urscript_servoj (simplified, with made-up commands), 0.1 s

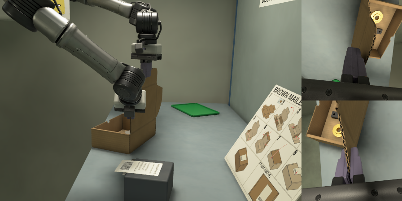R joints 70 29 -114 61 -33 58 69, 534 -155 984, -29 67 -69, 93 37 -3, 2. L joints 70 6 -86 75 71 -86 -23, 539 -47 1100, 0 0 -100, -100 2 0, 0. Torso joints 572. Base. Camera 971 -1062 1253, -37 90 -22, 92 38 2
right: servoj([1.2206, 0.5136, -1.9840, 1.0610, -0.5722, 1.0054, 1.2069])
right: rq_move(249)
left: servoj([1.2257, 0.1089, -1.5080, 1.3062, 1.2349, -1.5040, -0.3956])
left: rq_move(255)
set_torso([0.572])
set_base([0.000, 0.000, 0.0000])

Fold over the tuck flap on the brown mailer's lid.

right: servoj([1.2198, 0.5146, -1.9827, 1.0616, -0.5721, 1.0020, 1.2047])
right: rq_move(255)
left: servoj([1.2249, 0.1138, -1.5079, 1.3240, 1.2336, -1.5081, -0.3834])
left: rq_move(254)
set_base([0.000, 0.000, -0.0002])
